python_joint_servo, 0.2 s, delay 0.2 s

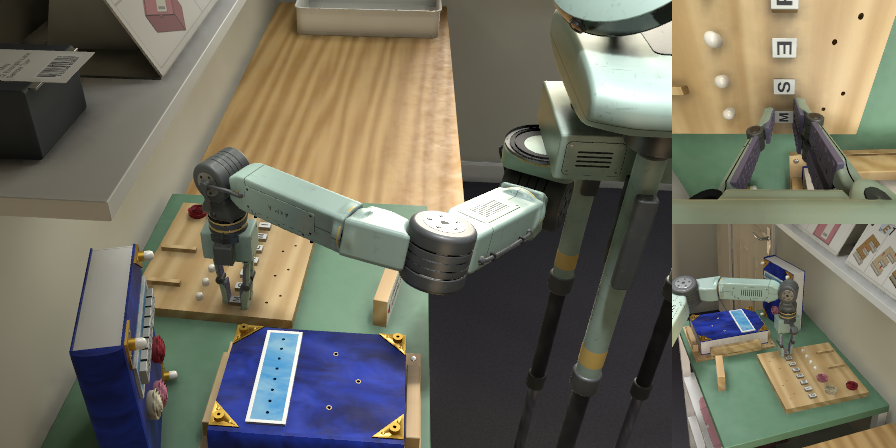R joints -64 104 87 92 76 92 64, 743 157 41, 0 1 -100, -100 4 0, 23. Torso joints 606. Base. Camera 473 1080 867, 8 -81 -58, -100 -10 -1
arm.servo_j([-1.115, 1.819, 1.526, 1.602, 1.325, 1.608, 1.116])
arm.gripper.move(0.023)
torso.move(0.606)
base.move(0.000, 0.000, 0.000)

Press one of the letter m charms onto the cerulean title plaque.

arm.servo_j([-1.113, 1.848, 1.498, 1.580, 1.297, 1.640, 1.127])
arm.gripper.move(0.000)
